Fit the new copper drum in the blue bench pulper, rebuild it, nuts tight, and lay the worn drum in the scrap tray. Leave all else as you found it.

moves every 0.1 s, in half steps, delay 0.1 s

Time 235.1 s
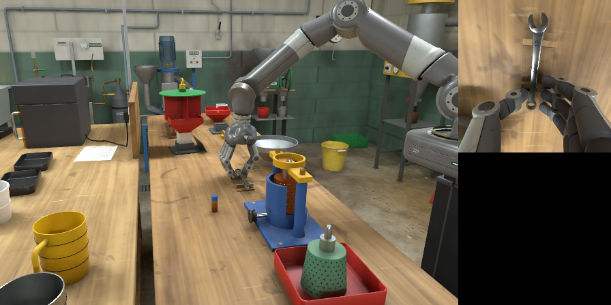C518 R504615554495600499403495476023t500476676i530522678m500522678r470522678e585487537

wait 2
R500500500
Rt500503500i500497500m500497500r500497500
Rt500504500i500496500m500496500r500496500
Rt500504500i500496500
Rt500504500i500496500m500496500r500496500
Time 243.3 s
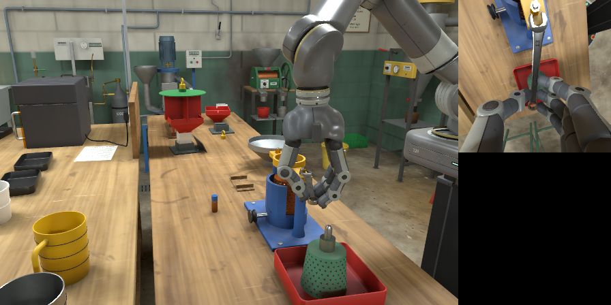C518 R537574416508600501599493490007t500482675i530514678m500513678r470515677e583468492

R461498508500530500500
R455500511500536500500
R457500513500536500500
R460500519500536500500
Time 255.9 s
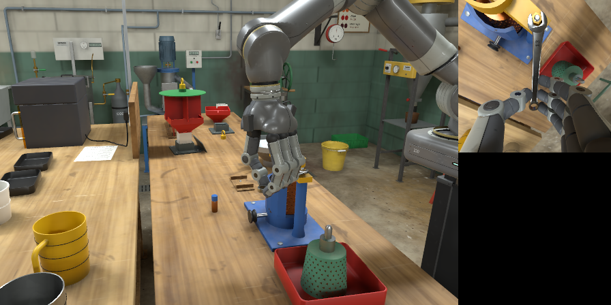C518 R516574429508599493568490427007t500484675i530515678m500514678r470517678e580472496

R477500529502522502500
R479500528500520502500
R479500530500520502500
R481500530502520500500
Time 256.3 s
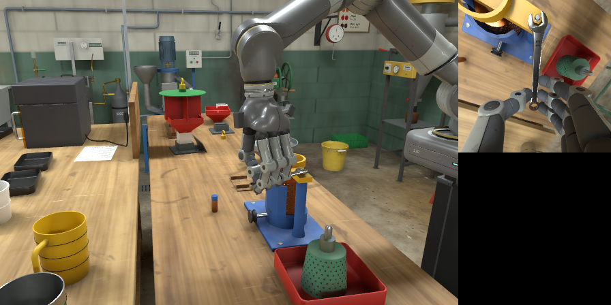C518 R513574433506600492556490418007t500484675i530515678m500514678r470517678e580472497

R483500530502518500500
R483500530500516500500
R487500526500510502500i500487495m500485494r500485494
R490500519
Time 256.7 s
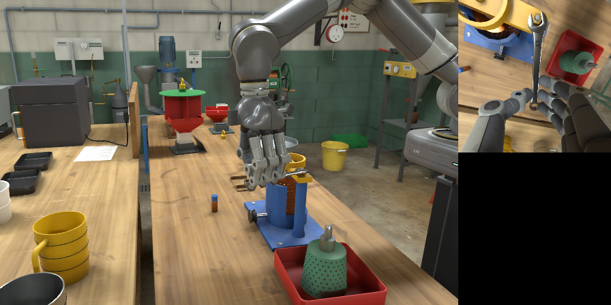C518 R511574436506599492547490413007t500485675i530515678m500515678r470518678e581471498

R493500513502502500500
hold
hold
R492500517500504502500
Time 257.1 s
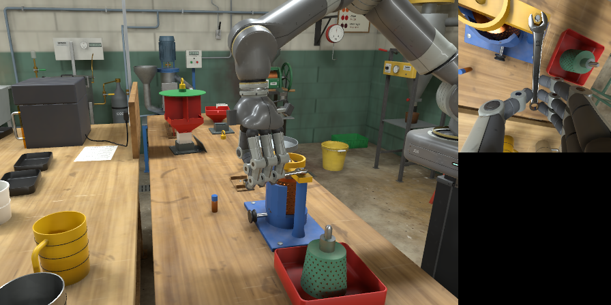C518 R511574436506599492547490412007t500484675i530515678m500515678r470518678e581471498

R490500521500506502500
hold
R492500517502502500500
hold
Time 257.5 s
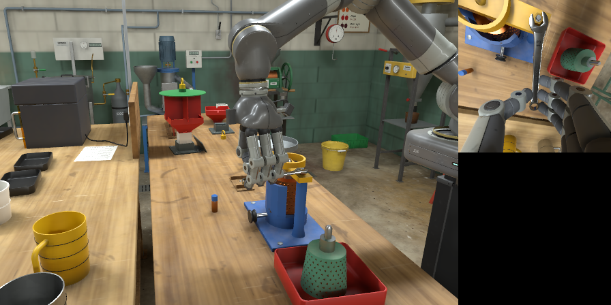C518 R510574437505599491545490411007t500485675i530515678m500515678r470518678e581471498

hold
R492500519500504502500
R490500521500508502500
R492500519502506500500
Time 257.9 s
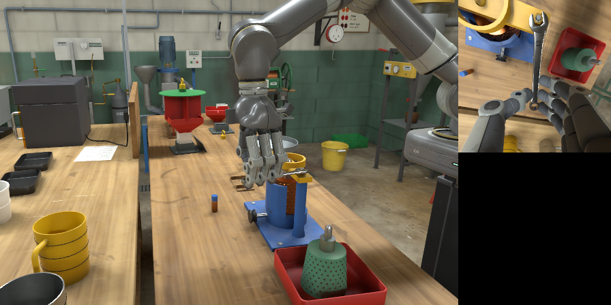C518 R510574437505599491543490410007t500485675i530515678m500515678r470518678e581471498

hold
R494502515
hold
hold
R492500519500504500500
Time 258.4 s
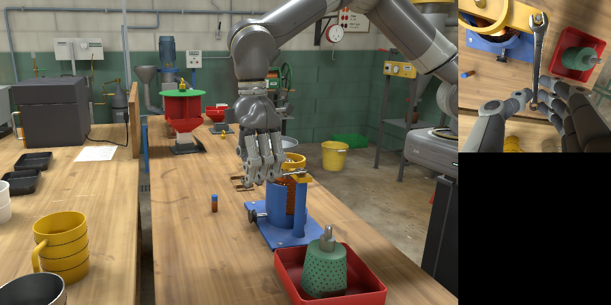C518 R510574438505600492542490410007t500485675i530515678m500515678r470518678e581471498

R490500521500508500500
R492500521502506502500
hold
hold
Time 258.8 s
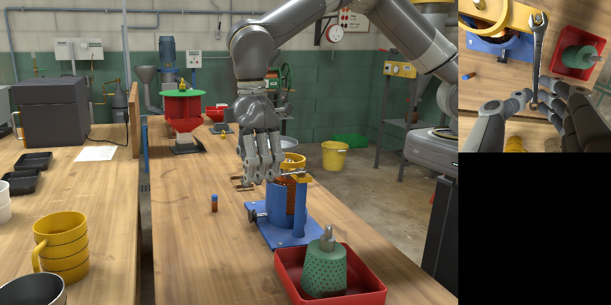C518 R509574439505599491539490408007t500485675i530515678m500515678r470518678e581471499

R492502519500504500500
R492500523500508500500
R492500521
hold
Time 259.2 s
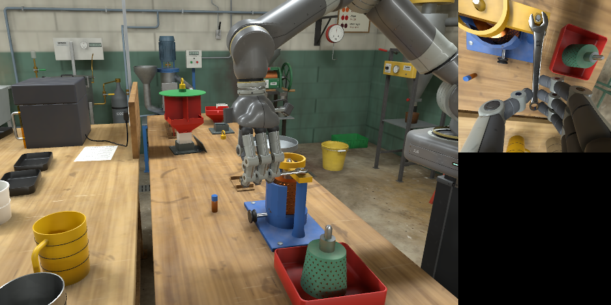C518 R509574439505599491536490407007t500485675i530515678m500515678r470518678e582471499

hold
hold
R494500519502504500500
R492500523502506500500
hold
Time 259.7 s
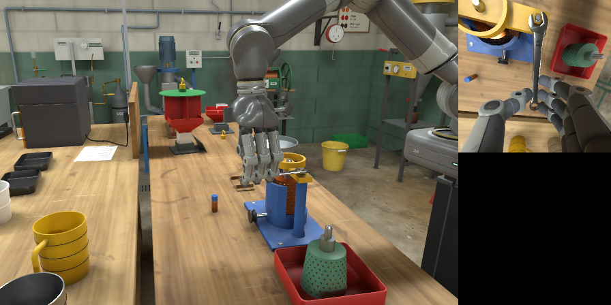C518 R509574440505599491534490407007t500485675i530515678m500515678r470518678e582471499

hold
hold
R494500521502504502500t500512495i500486494r500485494
R492500523502506502500
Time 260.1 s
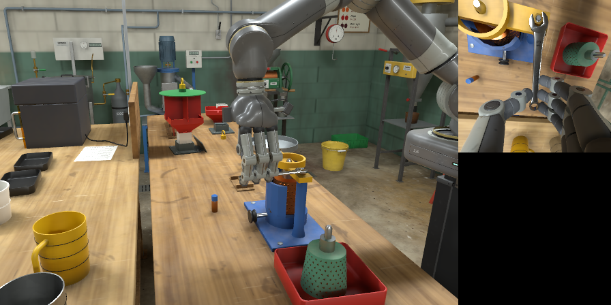C518 R509574440505599491533490406007t500485675i530515678m500515678r470518678e582471499

hold
hold
hold
R494500521500504500500
R492500523500506500500
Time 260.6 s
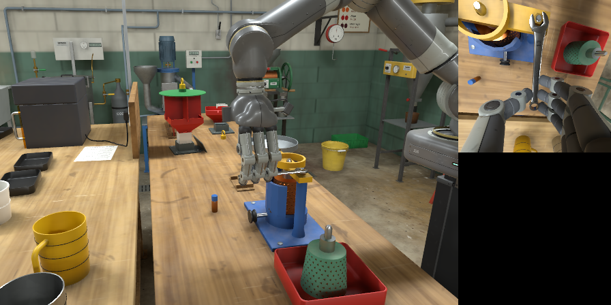C518 R508574441504600491531490405007t500485675i530515678m500515678r470518678e582470500

R494500523
hold
R496500517502502502500
hold
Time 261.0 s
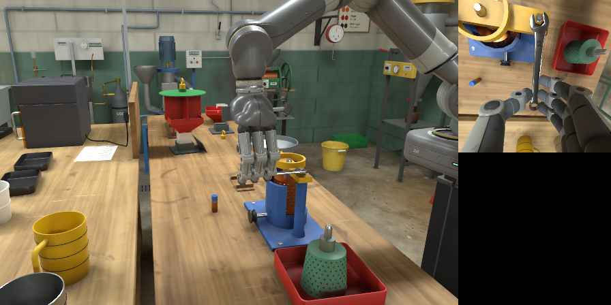C518 R508574442504599490529490405007t500485675i530516678m500515678r470518678e582470500

hold
R494500521502504500500
R494500523502506500500
R494500523
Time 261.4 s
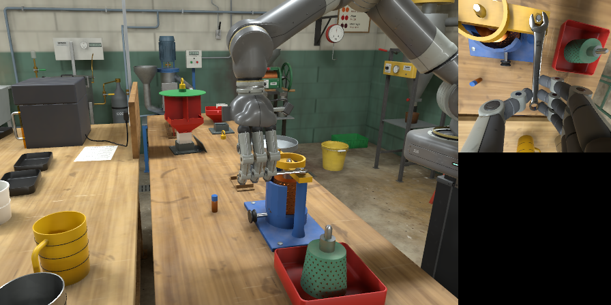C518 R508574442504600491527490404007t500485675i530516678m500515678r470518678e583470500

hold
hold
hold
R494500521500504500500
R494500523500508500500
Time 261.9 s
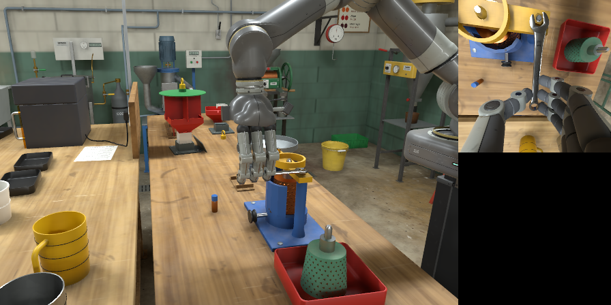C518 R508574443504600491526490404007t500485675i530516678m500515678r470518678e583470500

R494500523
hold
hold
R494500523502504500500
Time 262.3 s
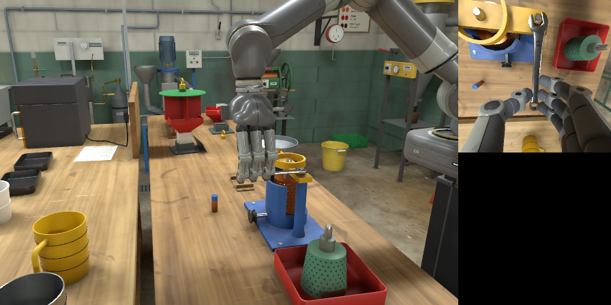C518 R508574443504599490523490403007t500485675i530515678m500515678r470518678e583470500

R495502525502506502500
R495502525t500517492i500488496m500489496r500488496
hold
R494500523502502500500
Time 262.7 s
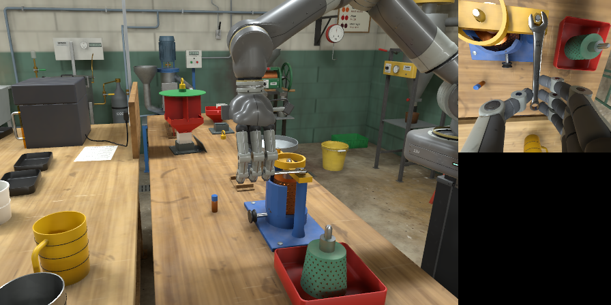C518 R508574444503599490522490403007t500486675i530517679m500517679r470520679e583469501

hold
R496502519
R497502512502498500500
R499500506502494500500
R500500500502494500500
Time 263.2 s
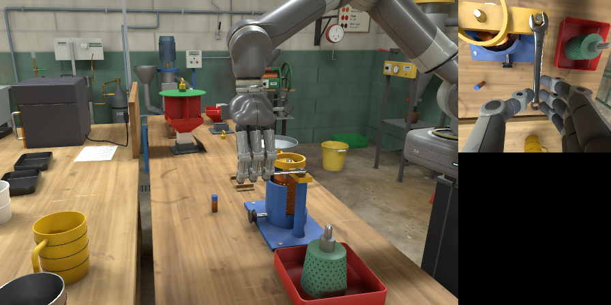C518 R508574444504599490523490403007t500487674i530517679m500517679r470521679e583469500

R500502496502494500500
R501502494500492500500
R503500490500492502500
R501500490500494502500
